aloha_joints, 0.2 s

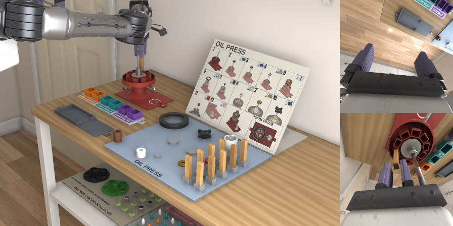R joints 75 24 -78 56 75 -87 105, 678 -221 173, 1 -1 -100, -96 -27 -1, 21. L joints 98 14 -81 113 101 -97 94, 378 -30 387, 0 0 -100, -12 -99 0, 94. Torso joints 461. Base. Camera -989 -1202 837, 80 41 -44, 46 -89 1
[1.713, 0.236, -1.417, 1.968, 1.770, -1.691, 1.635, 1.00, 1.304, 0.425, -1.363, 0.985, 1.305, -1.513, 1.838, 0.22, 0.461, 0.000, 0.000, 0.000]

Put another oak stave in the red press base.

[1.713, 0.236, -1.418, 1.968, 1.770, -1.691, 1.635, 1.00, 1.305, 0.426, -1.363, 0.985, 1.305, -1.513, 1.838, 0.22, 0.461, 0.000, 0.000, 0.000]
